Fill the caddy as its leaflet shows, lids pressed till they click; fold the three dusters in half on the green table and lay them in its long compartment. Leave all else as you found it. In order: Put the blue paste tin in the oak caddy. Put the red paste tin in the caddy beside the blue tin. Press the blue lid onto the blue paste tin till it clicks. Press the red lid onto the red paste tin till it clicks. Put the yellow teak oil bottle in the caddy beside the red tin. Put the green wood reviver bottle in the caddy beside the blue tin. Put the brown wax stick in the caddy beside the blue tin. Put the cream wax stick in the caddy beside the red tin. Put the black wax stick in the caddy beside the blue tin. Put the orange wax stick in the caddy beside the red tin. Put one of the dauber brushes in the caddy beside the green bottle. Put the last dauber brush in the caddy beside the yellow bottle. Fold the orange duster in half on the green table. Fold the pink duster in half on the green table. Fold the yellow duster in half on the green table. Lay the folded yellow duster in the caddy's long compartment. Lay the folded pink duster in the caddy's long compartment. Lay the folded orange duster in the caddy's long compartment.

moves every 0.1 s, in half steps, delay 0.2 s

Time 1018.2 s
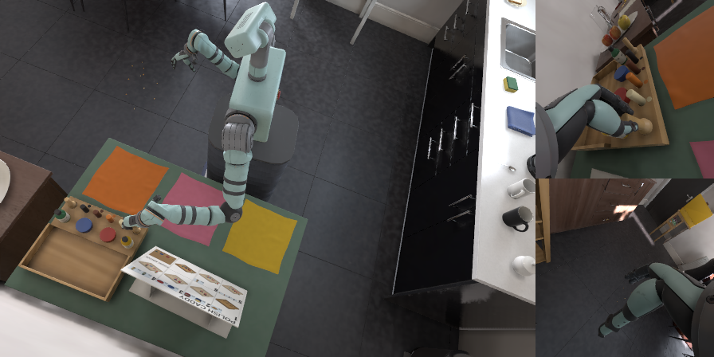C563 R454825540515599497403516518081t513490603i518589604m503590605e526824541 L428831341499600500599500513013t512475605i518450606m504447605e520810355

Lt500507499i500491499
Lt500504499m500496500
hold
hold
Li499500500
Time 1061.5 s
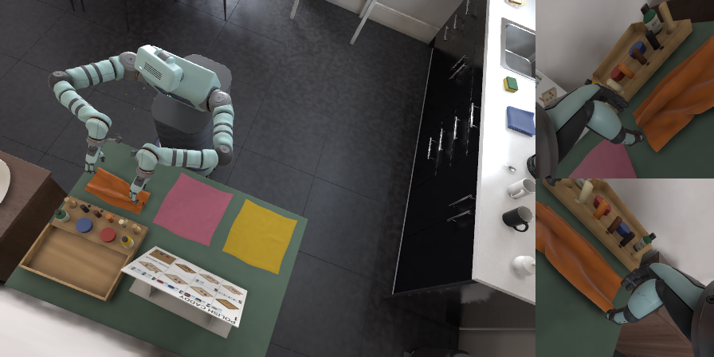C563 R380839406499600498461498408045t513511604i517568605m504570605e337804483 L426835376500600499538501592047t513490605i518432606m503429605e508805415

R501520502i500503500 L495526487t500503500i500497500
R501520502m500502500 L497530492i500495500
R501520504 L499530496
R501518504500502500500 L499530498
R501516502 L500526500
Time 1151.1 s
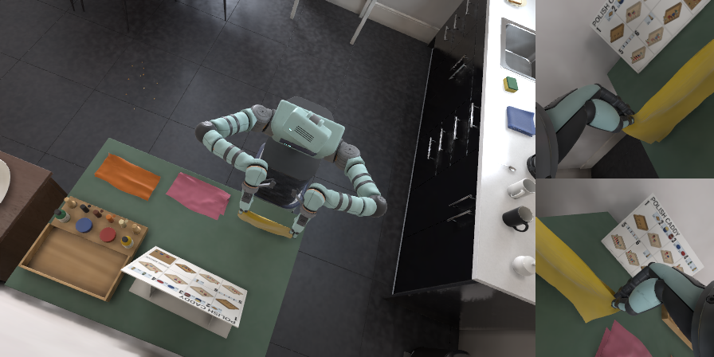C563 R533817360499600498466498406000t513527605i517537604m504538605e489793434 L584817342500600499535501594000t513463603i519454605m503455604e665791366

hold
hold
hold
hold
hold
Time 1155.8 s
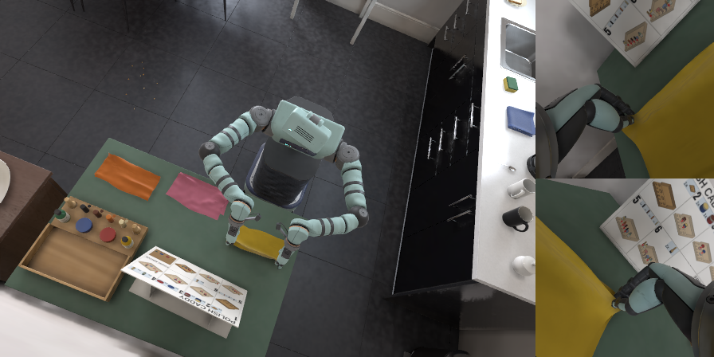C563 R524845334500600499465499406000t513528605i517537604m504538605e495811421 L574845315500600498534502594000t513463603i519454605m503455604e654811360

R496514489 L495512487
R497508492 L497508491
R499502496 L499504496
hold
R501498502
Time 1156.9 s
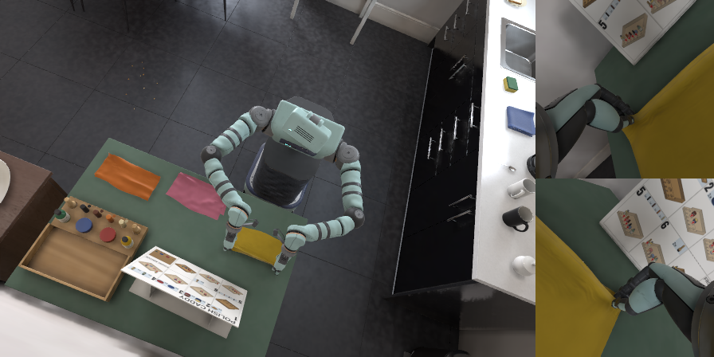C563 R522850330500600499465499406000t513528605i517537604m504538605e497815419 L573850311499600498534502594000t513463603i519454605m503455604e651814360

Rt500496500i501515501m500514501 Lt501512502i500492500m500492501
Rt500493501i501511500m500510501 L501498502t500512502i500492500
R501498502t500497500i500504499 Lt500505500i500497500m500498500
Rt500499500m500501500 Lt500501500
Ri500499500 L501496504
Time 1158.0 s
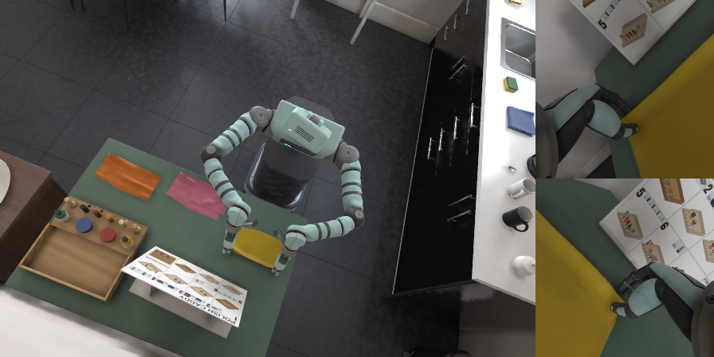C563 R522849330500600498466498406025t513521604i518558605m504558605e496815419 L573849311499600498534502594025t513479605i518442605m503442605e652814360

R503474503 L501474504
R503478503501502502500 L501476504
R501484502 L501482502
R501488502 L501490502
hold
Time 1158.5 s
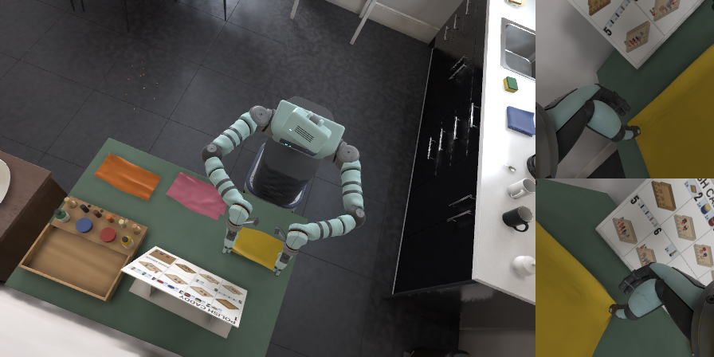C563 R522844330499600499465498406030t513518604i518561605m504561605e497812419 L573844311500600499535501594030t513482605i518439605m503439605e651812360

L501496504
hold
hold
R501498502 L502498499502500499500
R501502502 L501500496504500499500
R503506501499500498500 L497504492508500497500
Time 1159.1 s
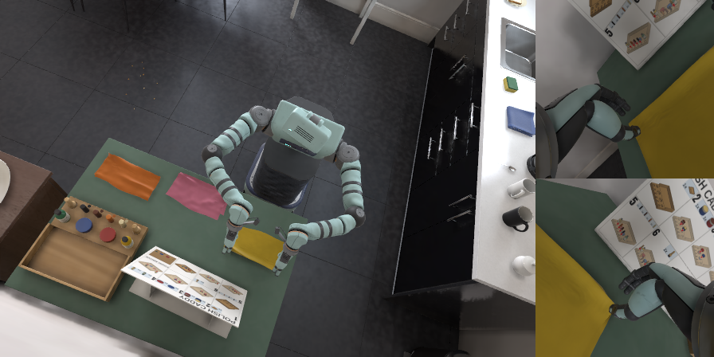C563 R522843330499600499465498406030t513518604i518561605m504561605e497812419 L573844311500600499535501594030t513482605i518439605m503439605e651811360

R503510501 L497508491511500496500
R501512502 L496508489513500495500
R501512502498498501500 L494510489513500495500
R501510502 L496512493509500497500
R501510502 L499512496503500497500
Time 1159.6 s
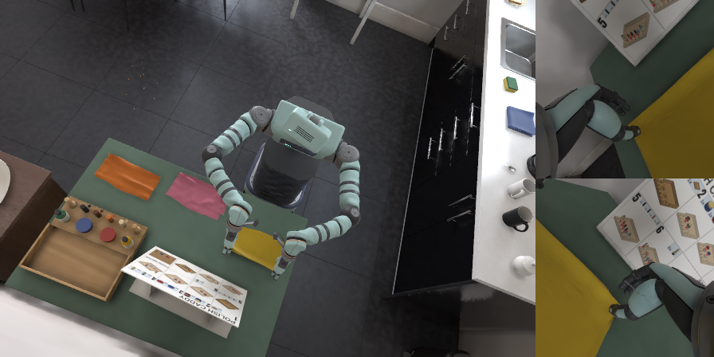C563 R523847329499600498465498406030t513518604i518561605m504561605e497813419 L572846308503600509535490593030t513482605i518439605m503439605e646812361

R503510501 L502512499
R503508503 L503512501500500500500
R501504504 L501508504
R501500502 L501504504
R501498502
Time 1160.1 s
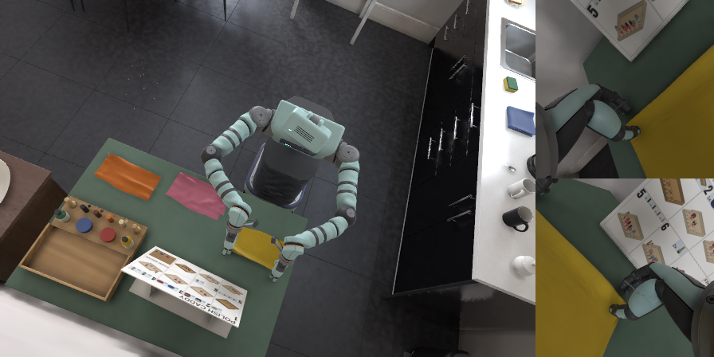C563 R523850329499600498466498406030t513518604i518561605m504561605e497816419 L571851307505599513535486593030t513482605i518439605m503439605e642814361

hold
hold
Rt500502500i500498500m500498500 L502496506t500497500i500502500m500502500
R501498504502502499500t500505500i500495500m500495500 L503496509500498500500t500494500i500504500m500504500
L503496509i500504500
Rt500504500i500495500m500495500 L505496509t500495500i500504500m500504500
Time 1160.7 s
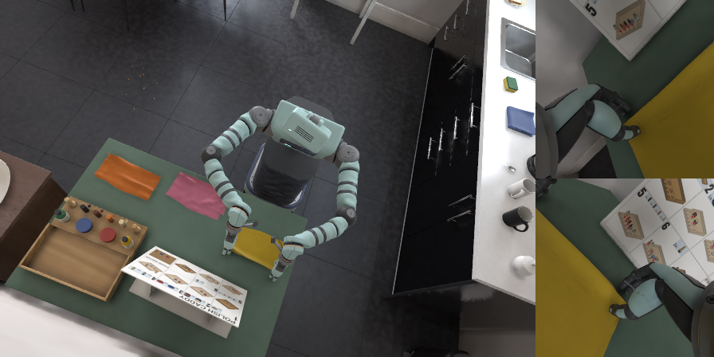C563 R523851329499600498466498406028t513519604i518560605m504560605e497816419 L572851308505599513534486593028t513481605i518440605m503440605e642814361

Rt500503500i500495500m500495500 L504496507t500496500i500504500m500504500
Rt500503500i500495500m500495500 L503496508t500496500i500504500m500504500
Rt500503500i500495500m500495500 L503496509t500496500i500505500m500504500
Rt500504500i500495500m500495500 L503496509t500496500i500505500m500504500
Rt500504500i500495500m500495500 L503496508t500496500i500505500m500504500
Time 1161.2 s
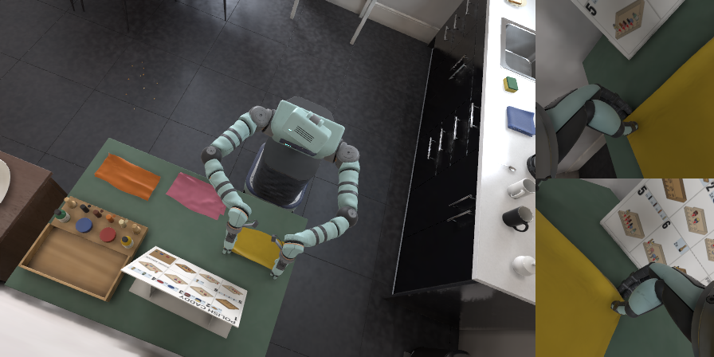C563 R523851329500600499465499406015t513525604i518552605m504552605e497816419 L572851309505599513534486593014t513473605i518447605m503446605e644814361

Rt500504500i500495500m500495500 L503496508t500495500i500505500m500504500
Rt500504500i500494500m500495500 Lt500495500i500505500m500504500
Rt500504500i500494500m500495500 L503496503t500495500i500505500m500504500
Rt500504500i500494499m500495500 Lt500495500i500505500m500505500
Rt500505500i500494498m500495500 Lt500495500i500506499m500505500
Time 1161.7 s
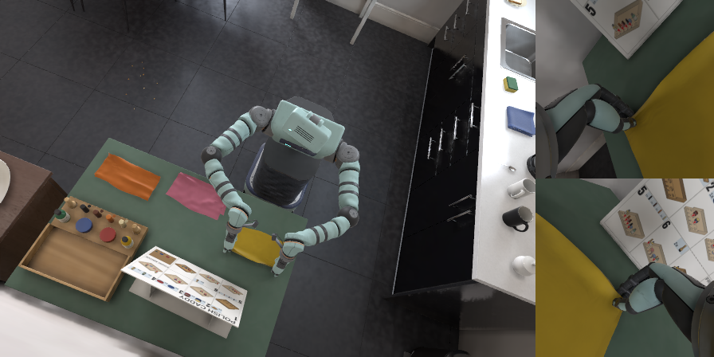C563 R523851329500600499465499406002t513530604i518545606m504545605e497816419 L572851310505599513534486593001t513467605i518454606m503452605e645814361

Rt500506499m500495499 Lt500493499i500507498m500505500
Rt500507498i499494498m500497498 L501496504m500505500
Rt501518493i497488495m501493496 Lt500496499i499504499m500506500
Rt503527488i496482491m501490494 Lt501486495i498509496m500504497
Rt503530486i497480490m501489494 Lt502475490i498516493m501507495
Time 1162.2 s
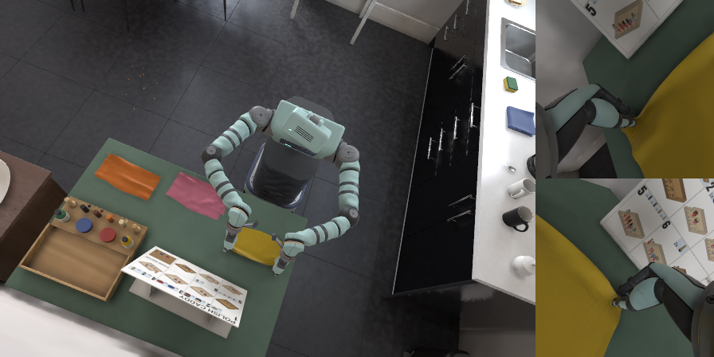C563 R523851329500600499465499406000t513530605i519542605m503542606e497816419 L573851310505599513534486593000t512467606i519456606m503457606e645814361

Lt504466484i497521489m501509493
Lm501509495
hold
Lt504469485i497519490
hold
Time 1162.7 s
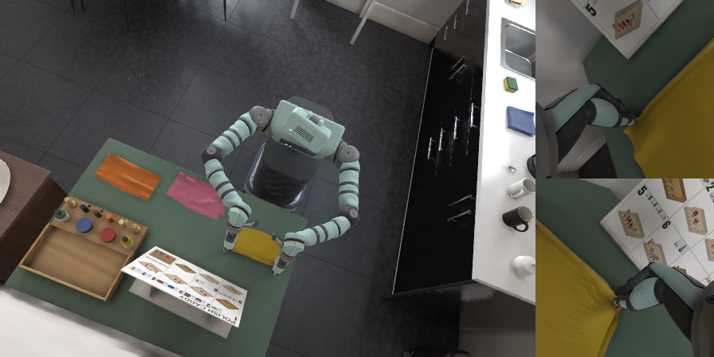C563 R523851329500600499465499406000t513532605i518540605m502538605e497816419 L573851310505599513534486593000t512464605i518459605m507458606e645814361

hold
R501494504 L501494504
R501490504 L501492504498500501500
R501484504 L504486505494500502500
R502478506 L504480507492502503500
R502476506 L503476509492502503500
R502478506 L503476509493500504500
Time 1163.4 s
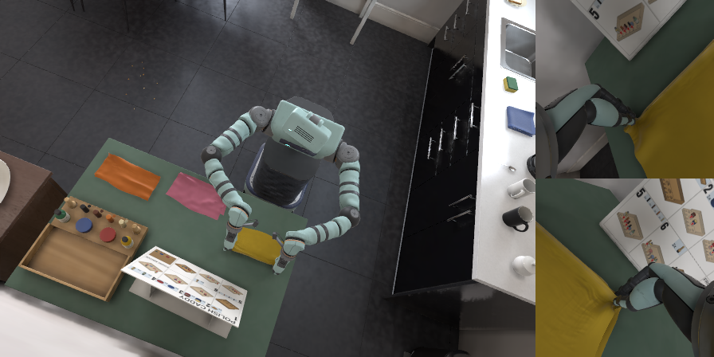C563 R523849330500600499465499406000t513532605i518540605m502538605e497815419 L573850311504599511534488593000t513464605i519459605m507458606e646813361

R502478506502500499500 L504478507493500504500
R502478506 L504480507492500503500
R502480506 L503480508492500503500
R502482506 L503482508494500502500
R502488506 L502488506496500501500
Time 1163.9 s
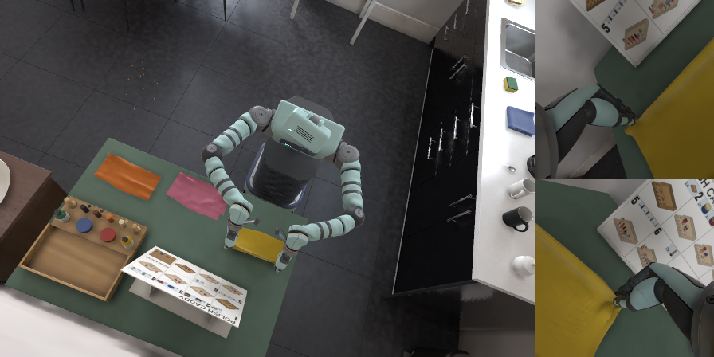C563 R523844331500600500465500406000t513532605i518540605m502538605e497812419 L573844312501600503535497594000t513464605i519459605m507458606e650811360

R501492504 L501492504
L501494502
hold
hold
R503488508 L504490507498500501500
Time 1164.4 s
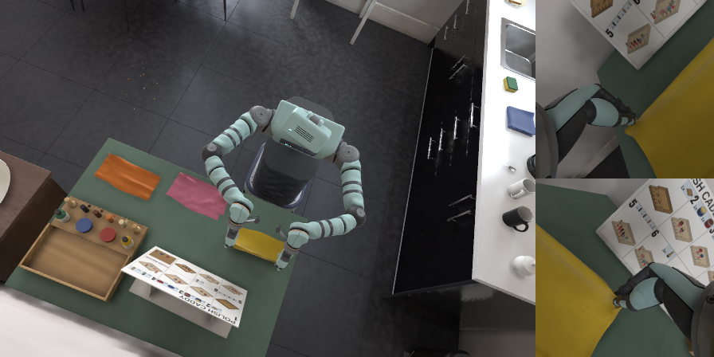C563 R523842331500600500465500406000t513532605i518540605m502538605e497811419 L573842312500600501535499594000t513464605i519459605m507458606e651810361

R504480511 L506480513
R507466521498500501500 L509464520498500501500
R510454528496500501500 L509452526496500501500
R512446530 L511448532496500501500
R512448530498500501500 L513448532496500501500
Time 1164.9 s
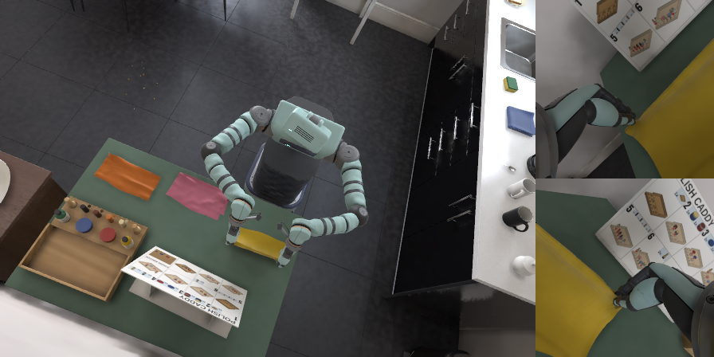C563 R524838333500600499465499406000t513532605i518540605m502538605e496809420 L574838315500600499535501594000t513464605i519459605m507458606e653808361

R510448530496498501500 L512450530
R512448528 L510448528498500501500m498508495
R509446526498500501500 L510448528496500501500t500503500i499498501m497499500
R509446526498500501500 L512446528496500501500
R511446526496500501500 L511446526496502501500t501497498i499502499m498501499
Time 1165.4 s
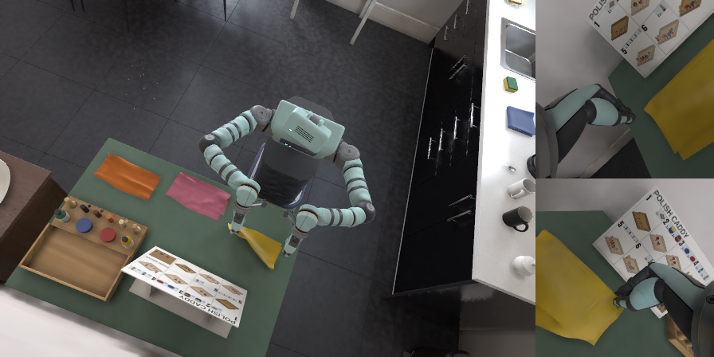C563 R527823341499600495466495406000t513532605i518540605m502538605e494802424 L577823323498600495535505594000t512460604i518460605m506460605e657801362

R510444522496500501500 L510444522496500501500t502491496i499508497m500503498
R507444521495500504500 L507444521494500502500t502491497
R506444519495500504500 L506442519494500502500t501497499i500503499m500501500
R506442517494500502500 L506442517494500502500t501501500i500501500m499499501
R505440515494500502500 L505442515494500502500t500502500i500499500
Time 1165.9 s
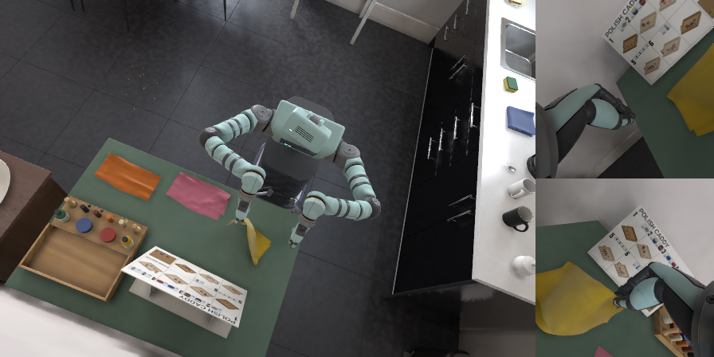C563 R529808347497600491466490406000t513532605i518540605m502538605e494794427 L580809329496599490535510593000t511461604i519459605m504459605e659793365

R505440513494500502500 L505442515492500503500
R505442513494500502500 L505442515492500503500
R506442513492500503500 L506442513494500502500
R506442513492500503500 L505444513494500502500t501499499
R505448513494500502500 L505448513494500502500
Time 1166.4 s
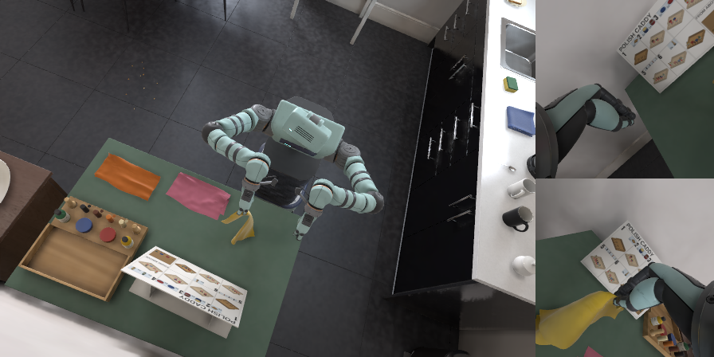C563 R530793350495599486466485407000t513532605i518540605m502538605e496787429 L581793332494599484534517592000t511464604i518459605m503458606e659786368

R504456511494502502500 L505454513494500502500
R503468508 L503468509t501498499i501499500
R502480506498500501500 L502480506498500501500
R501490504 L501490504m500500499
L501494502m500501499
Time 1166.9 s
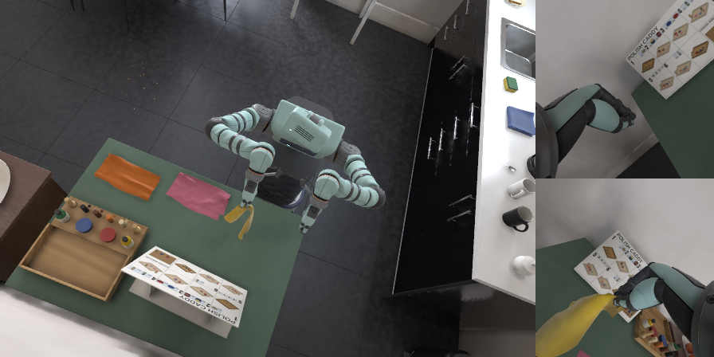C563 R531781353493598481466480408000t513532605i518540605m502538605e499781431 L582782334493598481534521592000t511464603i519460605m503458606e658780371

Lt500498499
hold
hold
hold
hold
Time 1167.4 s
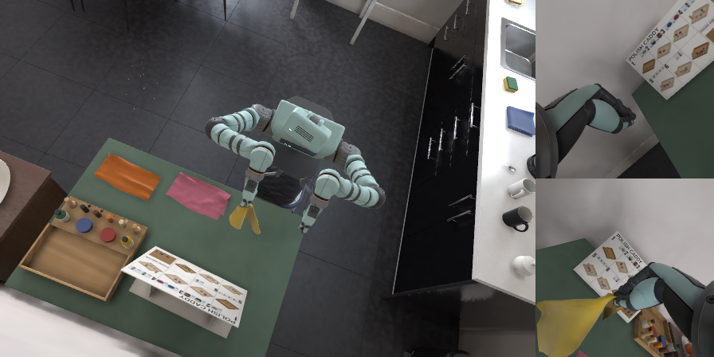C563 R531781353493598481466480408000t513532605i518540605m502538605e499781431 L582781334493598480534521592000t511464603i519460605m503458605e658780371

hold
hold
hold
hold
hold
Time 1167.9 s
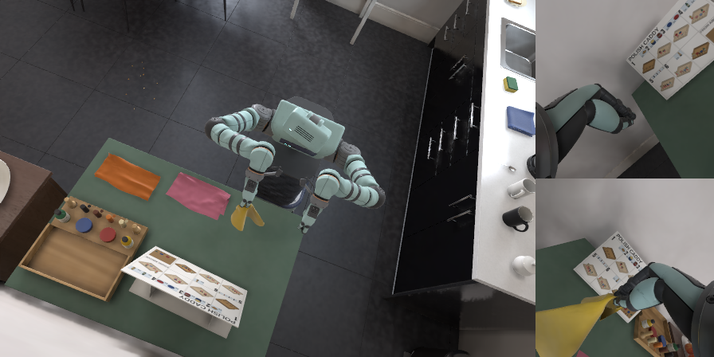C563 R531781353493598481466480408000t513532605i518540605m502538605e499781431 L582781334493598480534521592000t511464603i519460605m503458605e658780371

Li501498501
hold
hold
hold
hold
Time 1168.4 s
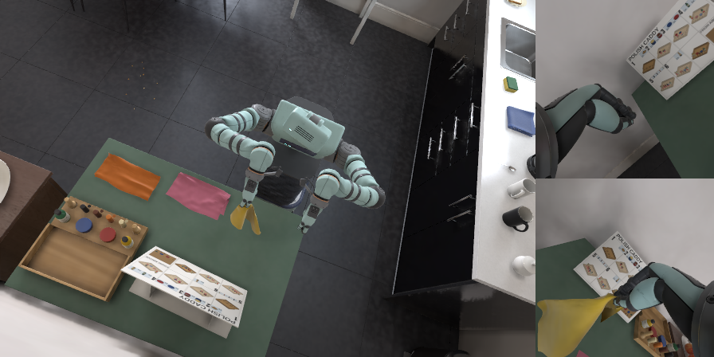C563 R531781353493598481466480408000t513532605i518540605m502538605e499781431 L582781334493598480534521592000t511463603i520459605m503458605e658780371

hold
hold
Li499500500
hold
hold
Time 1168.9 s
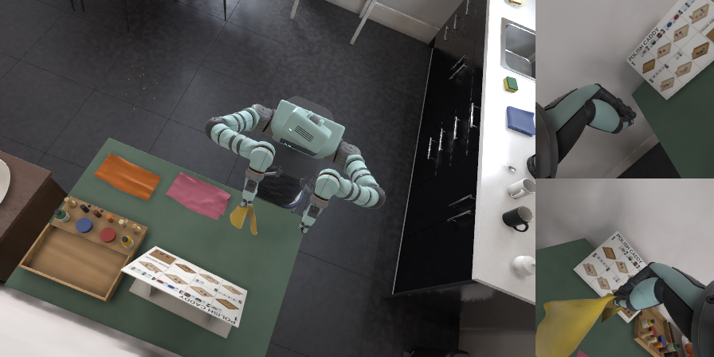C563 R531781353493598481466480408000t513532605i518540605m502538605e499781431 L582781334493598480534521592000t511463603i520458606m503458605e658780371

Li500501499
hold
hold
hold
hold
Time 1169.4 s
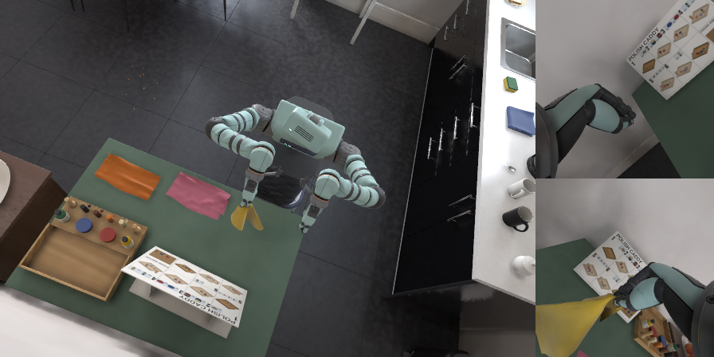C563 R531781353493598481466480408000t513532605i518540605m502538605e499781431 L582781334493598480534521592000t511463603i520458605m503458605e658780371

Li499501500
hold
hold
hold
hold
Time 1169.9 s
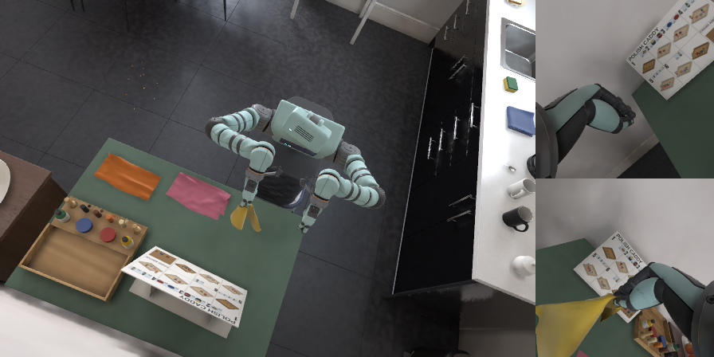C563 R531781353493598481466480408000t513532605i518540605m502538605e499781431 L582781334493598480534521592000t511463603i519458605m503458605e658780371

Lm501501500
hold
hold
Li500502499
hold
